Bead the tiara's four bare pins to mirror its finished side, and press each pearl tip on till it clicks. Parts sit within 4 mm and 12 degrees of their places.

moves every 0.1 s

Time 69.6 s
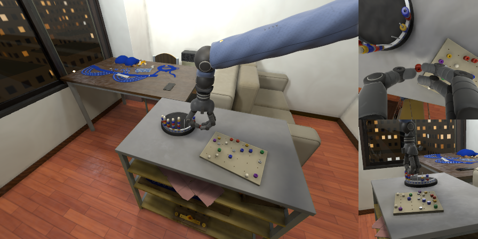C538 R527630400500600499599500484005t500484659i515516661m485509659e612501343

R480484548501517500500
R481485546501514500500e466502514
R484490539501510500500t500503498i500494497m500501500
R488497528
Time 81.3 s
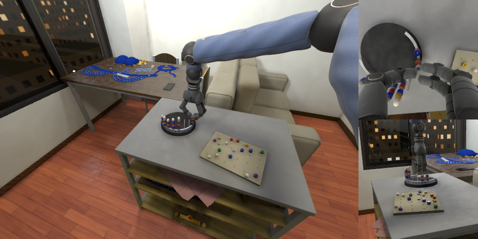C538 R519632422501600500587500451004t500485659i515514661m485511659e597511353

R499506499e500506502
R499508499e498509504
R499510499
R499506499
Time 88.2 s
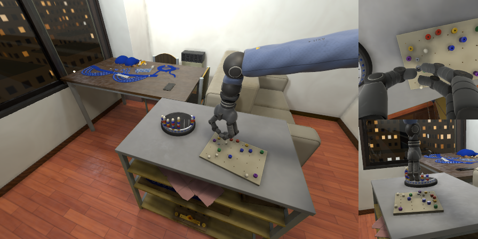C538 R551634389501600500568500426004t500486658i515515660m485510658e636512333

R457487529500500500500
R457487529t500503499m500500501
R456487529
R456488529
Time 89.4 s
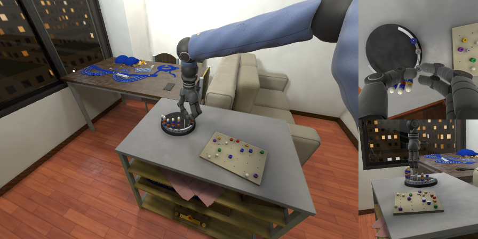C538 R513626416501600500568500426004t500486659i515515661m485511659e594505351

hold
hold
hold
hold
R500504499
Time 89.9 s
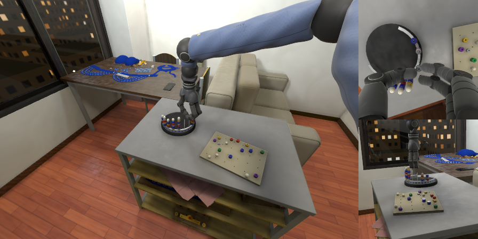C538 R513627416500600500568500426004t500486659i515515661m485511659e594505351

R501510499
R500512499
R499510499
R499507499
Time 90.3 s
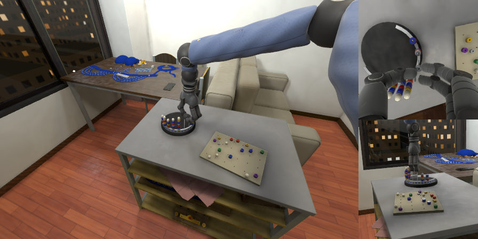C538 R514632416500600500568500426004t500486659i515515661m485511659e594508352

R499507499
R499510499
R499514499
R499520499
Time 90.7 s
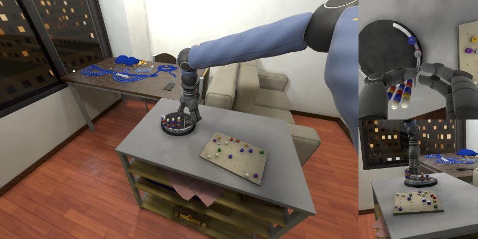C538 R514637416501600500568500426004t500486659i515515661m485511659e594511354

R499523499
R499521499
R499516499
R499508499
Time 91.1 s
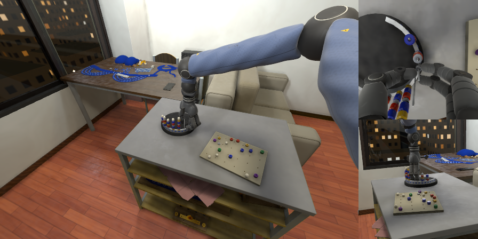C538 R514646416501600500568500426004t500486659i515515661m485511659e594517356

hold
hold
R499499499i500497498
Rt500501500i500499500
Rt500499500i500501500m500501500
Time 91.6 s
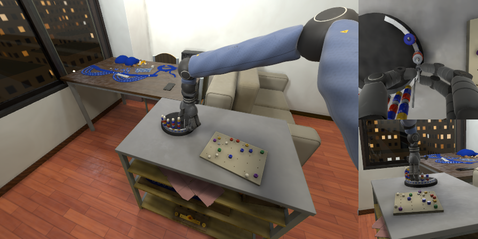C538 R514646416501600500568500426005t500486659i515515661m485511659e594518356

R499497499t500498500i500502500m500503500
R499490499t500496500i500504500m500504500e498494499
R499482499t500493500i500505500m500507501
R499469499m500506501
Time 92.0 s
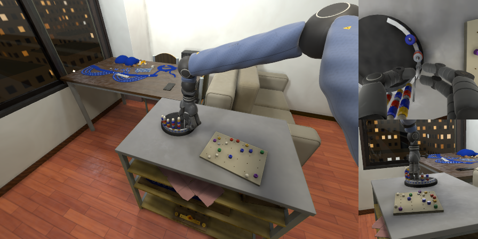C538 R514643416500600500568500426012t500482659i515518661m485515659e594515355

R502460498t500497500
R514461495500501500500
R529469490500504500500m500501500
R541485485500507500500e536492484
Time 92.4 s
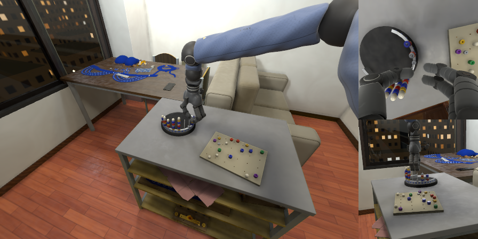C538 R520628414500600501566500425018t500479659i515520661m485519660e601506350

R546498483500510500500i500500499e539499484
R547505483499513500500
R547506483499514500500
R548506482499515499500
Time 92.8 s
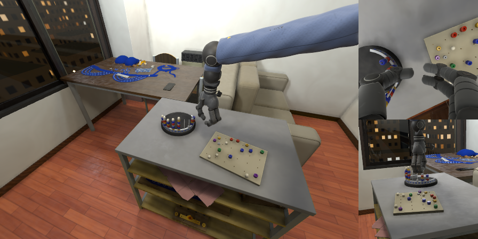C538 R540629407500600501552500414018t500479659i515520660m485519660e619507342

R549506482500515499500
R548506482500515500500e540508478
R548507482500515500500
R547509483500514500500
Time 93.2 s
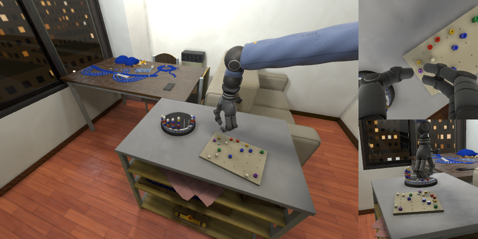C538 R560633400500600501531501405018t500479659i515520660m485519660e637510332

R546514483499512499500
R539522486499509499500e527516484
R528528489500506499500e519517490
R516527493
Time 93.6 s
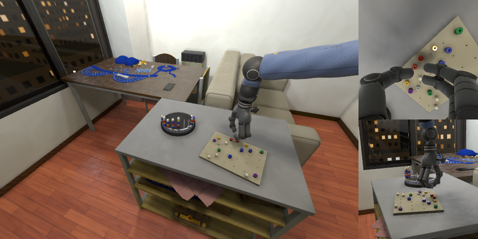C538 R577642394501600500518500402018t500479659i515520660m485519660e649516325

R507521497
R501511499500500500500
R499503499
R499499499
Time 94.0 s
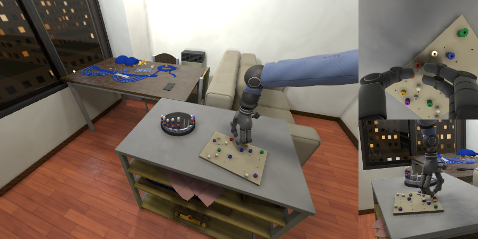C538 R579648393501600500517500401018t500479659i515520660m485519660e651520324

hold
hold
R499503500
R499506500
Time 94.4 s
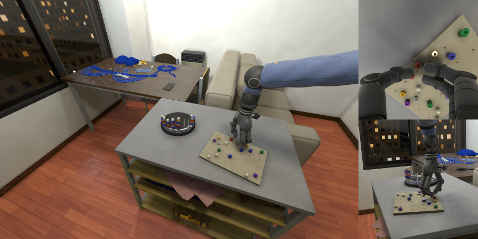C538 R579649393501600500517500401018t500479659i515520660m485519660e651520325

R499509500
R499508499
R499505499
hold
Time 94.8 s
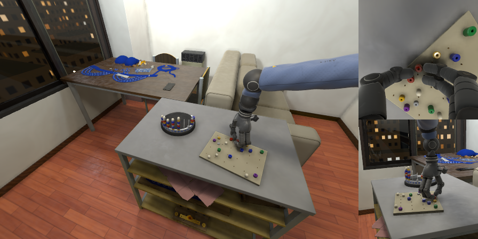C538 R579653393501600500517500401018t500479659i515520660m485519660e651523326

R499499499
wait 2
Rt500505499i500495500m500495500
hold
Rt500505500
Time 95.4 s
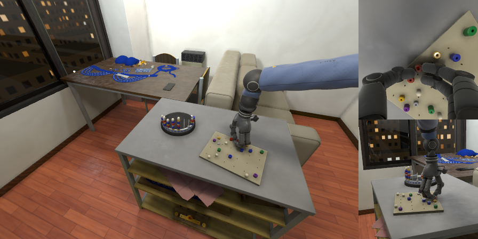C538 R579653393501600500517500401010t500483658i515516660m485515660e651523326

Rt500503500i500495500m500496500
Rt500498500i500500501m500500501
Rt500500499i500499499m500499500
Rt500502498i500498498m500499499
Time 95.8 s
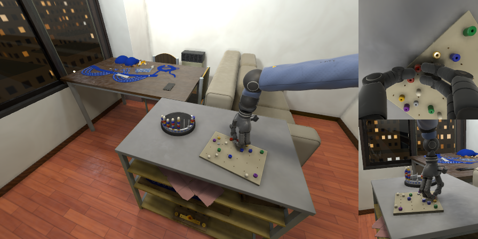C538 R579653393501600500517500401009t500483658i515515660m485514660e651523326

Rt500503499i500497499m500497499
Rt500503499i500497499m500497499
Rt500504499i500496499
Rt500504498i500495498m500498499
Rt500505498m500498499
Ri500494498
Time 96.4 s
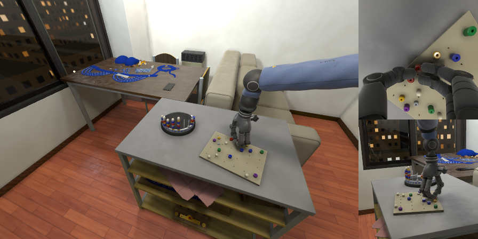C538 R579653393501600500517500401006t500484658i515515660m485510658e651523326

R499496499
R499492499
R496483500i500493497m500499500
R492472501500499500500e495485499
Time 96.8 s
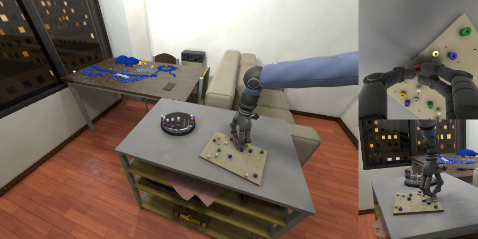C538 R578648393500600500517500401006t500484659i515516661m485509658e651521325

R483465505500496500500e488480503
R470464509500493500500e479481511
R460470513500491500500e471484518
R453479514500489499500
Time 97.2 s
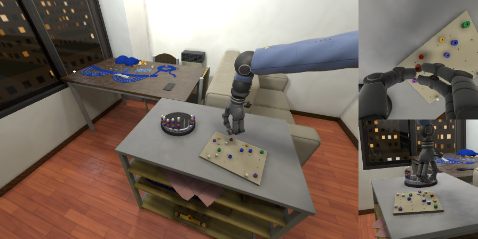C538 R565635398500600500528500404005t500484659i515516661m485509658e642512329

R450485515500488499500
R449487516500487500500t500504498
R449487516500486501500e459492523
R449487516500486501500
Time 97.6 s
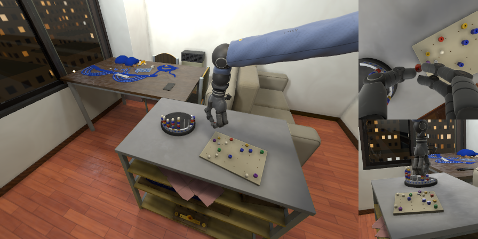C538 R544630405501600500546499411005t500484659i515515661m485509658e625508339

R449486516501487500500i500494497m500501500
R450488515501488500500
R451489515500490500500t500503498
R451491515500491500500e455497516
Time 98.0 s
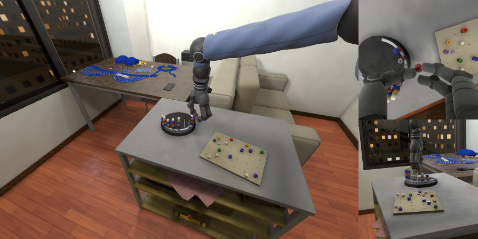C538 R524625412501600499560499420006t500484659i515515661m485509658e606505347

R458495512501494500500t500504498e462499513
R471500508501497500500i500493497m500499500e474504510
R483503504e486506507
R493502501
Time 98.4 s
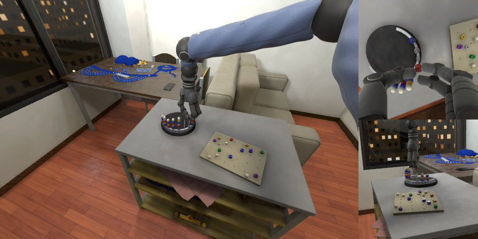C538 R513626415501600500564499423005t500484659i515515661m485509658e594505351

R498500500
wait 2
Ri500494497m500501501
hold
Rt500503498
hold
Ri500495497
hold
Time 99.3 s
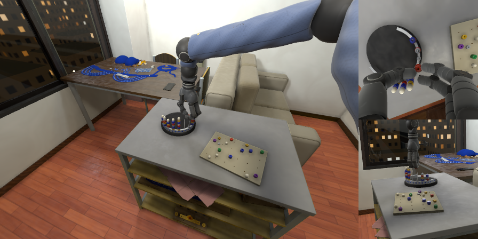C538 R513626415501600500564500423006t500484659i515515661m485509659e594505351

R500502500
R502508500500499500500
R502512500
R501511500i500494497
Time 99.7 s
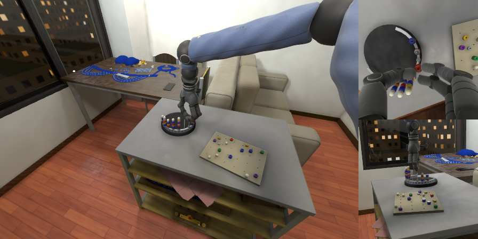C538 R514630416501600500564500423006t500484659i515515661m485509659e594507352

R500509500
R499507499
R499511499
R499519499
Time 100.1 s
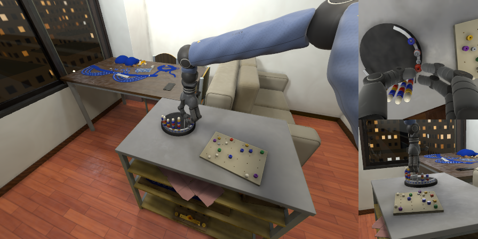C538 R514634416501600500564500423006t500484659i515515661m485509659e594510353

R499523499
R499521500
R499514499
R499506498
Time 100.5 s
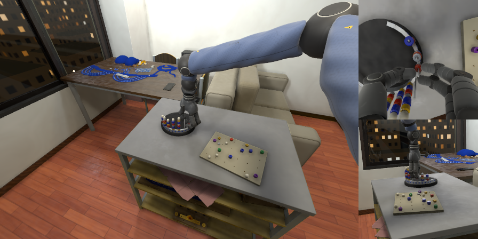C538 R514643416501600500564499423006t500484659i515515661m485509659e594516355

R499499499
hold
hold
R499500499i500496498
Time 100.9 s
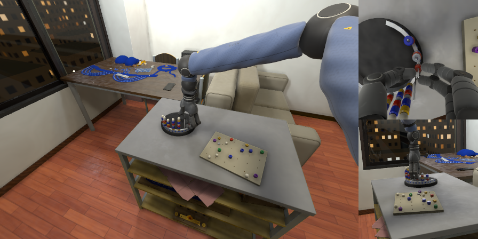C538 R514643416501600500564500423006t500484659i515515661m485509659e594516355

Rt500501500i500498500
R499499499t500499500i500501500m500501500
R499497499t500497500i500502500m500503500
R499491500t500496500i500504500m500504500
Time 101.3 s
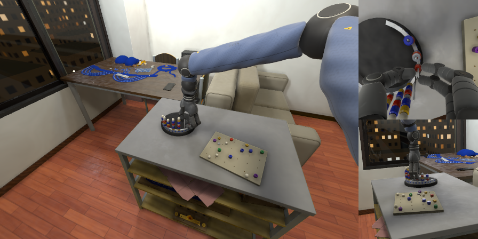C538 R514643416501600500564500423009t500482659i515516661m485511659e594516355

R499483500t500495500i500505500m500508500
R500471499t500497500i500503500m500507501e500484494
R503463497e503479491
R517467491500499500500m500503501e517482488
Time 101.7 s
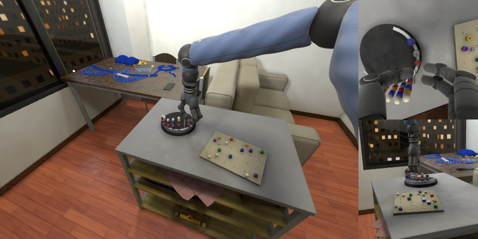C538 R515630415500600501564500424018t500479659i515520661m485518660e595509352

R532480485499498500500i500500499e531488485
R542495482499497500500e539495484
R544505481500495500500
R544509480500494500500t500501500
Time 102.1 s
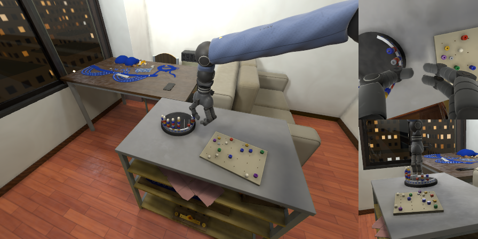C538 R533630408500600501569501427018t500478659i515520660m485519660e611505345

R543511480499494499500
R543514480499495499500
R541519481500495499500e535509484
R534525485500496500500e527513489
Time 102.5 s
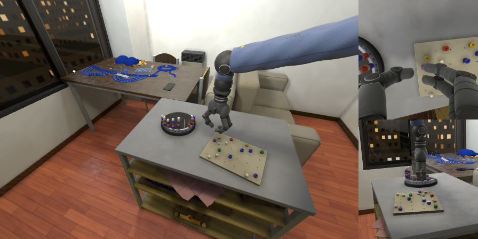C538 R551637400500600501574500433018t500479659i515520660m485519660e627508338

R524529489e519517495
R513527493
R505520497500499500500
R500510499
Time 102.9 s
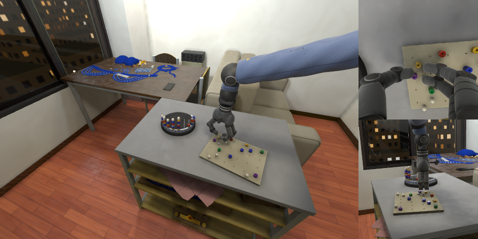C538 R556648398500600500575500434018t500479659i515520660m485519660e632514337

R499503499
hold
hold
hold
R499503499500500499500
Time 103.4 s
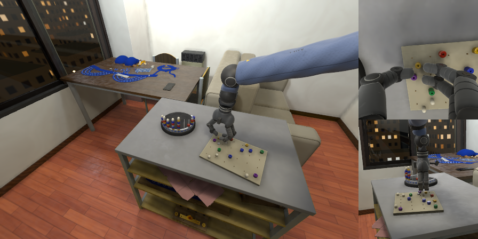C538 R556648398500600500575500434018t500479659i515520660m485519660e632514337

R499507499
R499509499
R499509499
R499506499
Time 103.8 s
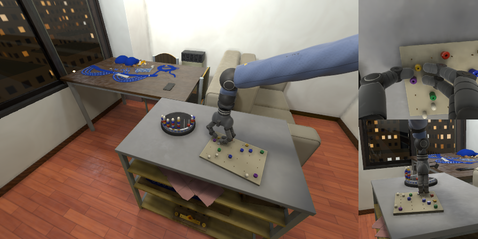C538 R556653398501600500575500434018t500479659i515520660m485519660e632517338

hold
hold
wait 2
Rt500505500i500495500m500495500
hold
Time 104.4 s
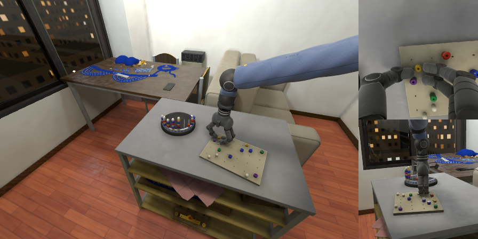C538 R556653398501600500575500434013t500482659i515518660m485517660e632517339

Rt500505500i500495500m500495500
Rt500499500i500499500m500499500
Rt500501498i500499499m500499499
Rt500503497i500497498m500498498
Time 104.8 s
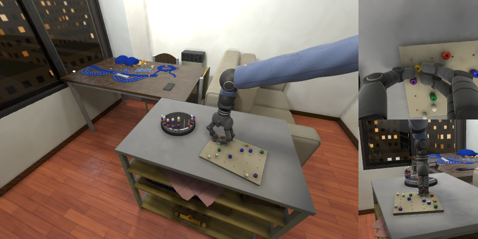C538 R556653398501600500575500434008t500484658i515515660m485514660e632517339

Rt500505497i500496498m500496498
hold
Rt500504499
Ri500495498
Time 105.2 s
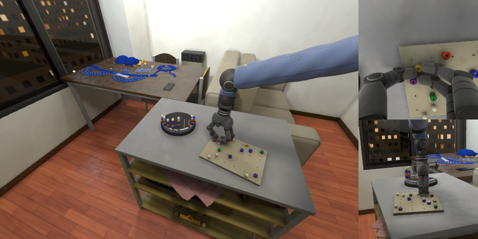C538 R556653398501600500575500434006t500485658i515515660m485511658e632517339

hold
Rt500504498m500499500
hold
R499497499
R499492499
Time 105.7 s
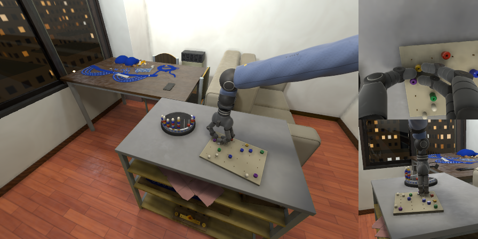C538 R556653398501600500576500434005t500485658i515515660m485510658e632517339

R497482501500501500500
R493471502e496485497
R484465505500501500500e488481500
R472462510500502500500
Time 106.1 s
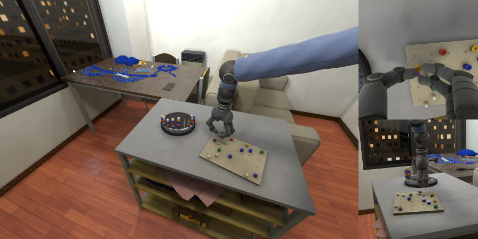C538 R553642399500600500575500434005t500485658i515515660m485510658e630511337

R462466514500503499500
R456473517500504499500
R452479518500504500500
R451482518500504500500e458495518
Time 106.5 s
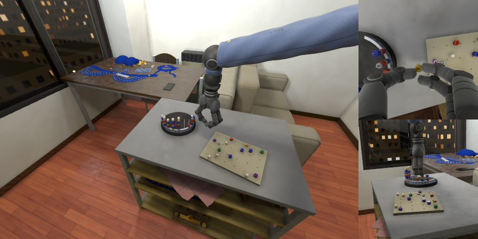C538 R536631406501600500571499430005t500485658i515515660m485510658e615506344

R452484517500503500500e457495517
R453485517500503500500e458498516
R460490515e465502513
R472497511501501500500
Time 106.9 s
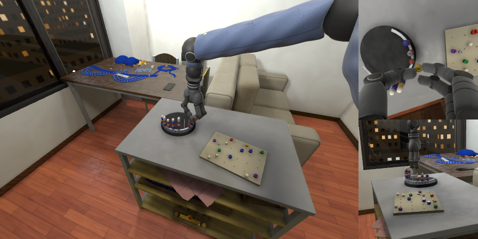C538 R517626414501600499568499427005t500485658i515515660m485510658e597504350

R484502506
hold
hold
R499499499
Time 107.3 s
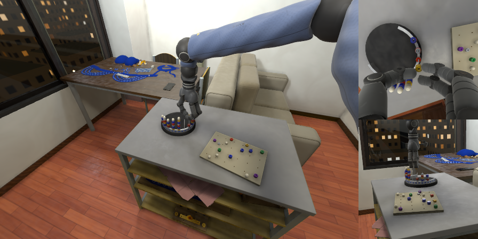C538 R513626415501600500568499427005t500485658i515515660m485510658e594505351

Rt500504498i500493497
hold
hold
hold
R501504500
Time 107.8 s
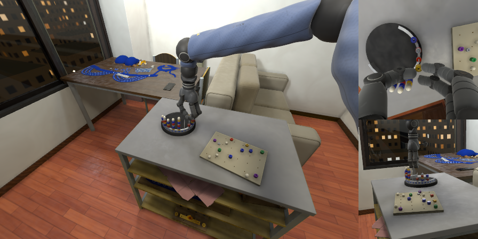C538 R513626415501600500568500427005t500485659i515515660m485510658e594505351

R502510501
R501512500
R500510499
R499508499
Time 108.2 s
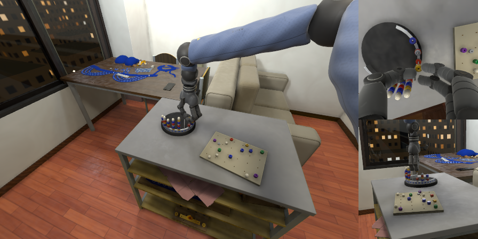C538 R514631416501600500568499427005t500485659i515515660m485510658e594508352

R499507500
R499510500
R499514499
R499516498
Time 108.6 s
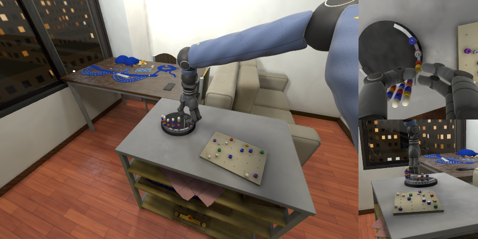C538 R514636416501600500568499427005t500485659i515515660m485510658e594511354

R499514499
R499507499
R499502499
hold
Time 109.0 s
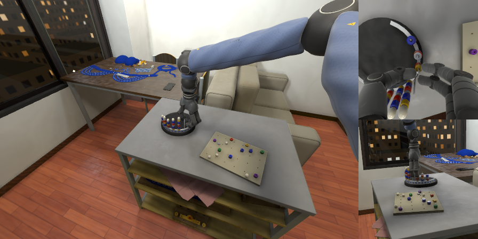C538 R514640416501600500568500427005t500485659i515515660m485510658e594514355

hold
hold
hold
Rt500502499i500497499
R499499499t500501500i500499500
